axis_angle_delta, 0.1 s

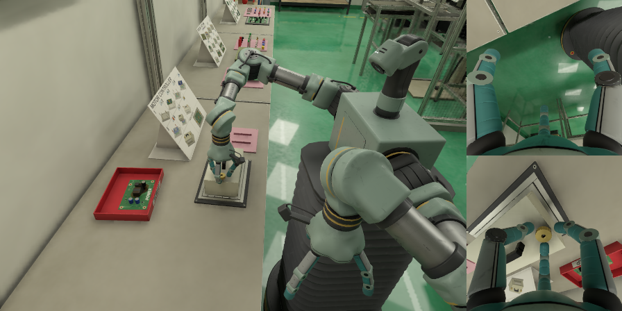R 482 -111 109, 0 1 -100, 97 26 0, 38, tips 0 -27 146, 23 14 147, -23 14 147. L 299 397 311, 0 0 -100, 0 -100 0, 142, tips 0 82 147, 71 -41 147, -71 -41 147. Base. Camera 492 703 823, -5 -79 -61, -100 5 1

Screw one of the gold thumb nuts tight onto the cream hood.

right position: 0.1 0.0 0.0; rotation: 0.00 0.01 1.00 12.5; thumb: 0.0 0.0 -0.1; index: 0.0 0.0 0.0; middle: 0.0 0.0 0.0
left position: 0.0 0.0 0.0
base: 0.0 0.0 0.0
